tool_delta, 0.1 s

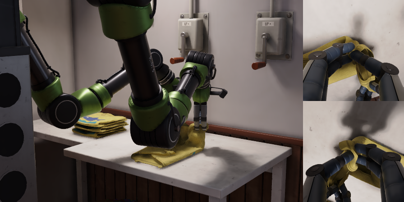R 160 350 1425, 2 99 11, -16 11 -98, 0, tips 0 -7 141, 12 9 144, -12 10 144. L 75 349 1490, 10 99 4, 91 -11 39, 0, tips 0 3 139, 12 -6 144, -12 -7 144. Base. Camera 431, 0 18 98, 100 1 0

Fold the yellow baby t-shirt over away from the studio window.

R493514494503502499500t500524485i500479489m500479490 L492487494496501502500t500478486i500521488m500521488 B500500500
